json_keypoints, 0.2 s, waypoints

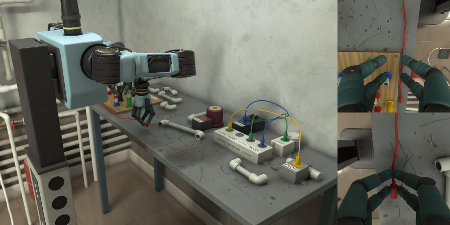R 339 42 913, 0 1 -100, 100 3 0, 0, tips 18 -6 127, 19 4 127, -19 12 131, -19 -12 131. L 361 317 975, 0 2 -100, -100 -1 0, 24, tips 19 20 131, 19 -20 131, -19 -20 131, -19 20 131. Base. Camera -322 -1155 1511, 51 77 -38, 83 -56 -2
{"right": {"points": [339.0, 40.9, 1032.8, 329.3, 41.5, 912.8, 349.2, 42.2, 912.8], "thumb": [18.2, -6.4, 127.4], "index": [18.6, 3.5, 127.3], "middle": [-18.6, 11.7, 130.8], "ring": [-18.6, -11.7, 130.6]}, "left": {"points": [361.1, 314.8, 1095.2, 338.7, 316.8, 975.3, 382.6, 317.2, 975.1], "thumb": [18.6, 20.0, 131.2], "index": [18.6, -20.0, 131.3], "middle": [-18.6, -20.3, 130.7], "ring": [-18.6, 20.2, 131.1]}, "base": [0.0, 0.0, 0.000]}

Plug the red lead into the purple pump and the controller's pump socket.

{"right": {"points": [340.8, -23.4, 1033.4, 330.6, -23.4, 913.4, 350.6, -22.7, 913.4], "thumb": [18.2, 16.5, 112.7], "index": [18.6, -29.7, 99.0], "middle": [-18.6, -31.6, 95.9], "ring": [-18.6, 30.9, 95.7]}, "left": {"points": [354.1, 291.4, 1087.4, 331.7, 292.6, 967.5, 375.5, 293.4, 967.3], "index": [18.6, -19.8, 131.2], "middle": [-18.6, -20.6, 130.6], "ring": [-18.6, 19.8, 131.1]}}
